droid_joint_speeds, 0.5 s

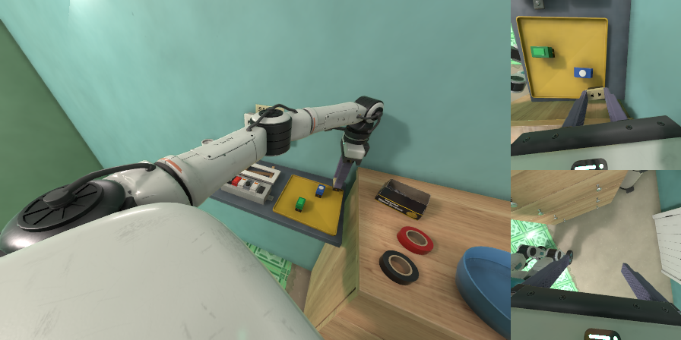R joints 37 108 -24 104 107 -100 7, 307 -523 1064, 0 0 -100, 0 -100 0, 128. L joints 89 18 -86 33 -94 91 -41, 646 263 927, 0 0 -100, 82 57 0, 39. Torso joints 361. Base. Head 53 38. Camera 122 69 1343, 47 63 -62, 80 -60 0

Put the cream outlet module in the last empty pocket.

[0.00, 0.00, 0.00, 0.00, 0.00, 0.00, 0.00, 0.00, 0.06, 0.75, 0.07, 1.14, 0.07, 0.11, 0.34, 0.77, 0.000, 0.000, 0.000, 0.000, 0.00, 0.00]
